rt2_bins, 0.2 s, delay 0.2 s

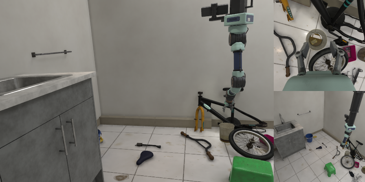R 155 -231 348, 26 -40 -88, -65 -75 14, 66. Base. Camera -685 1766 1072, 72 -65 -22, -68 -73 -7

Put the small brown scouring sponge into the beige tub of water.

0 128 128 128 128 128 128 79 128 128 128
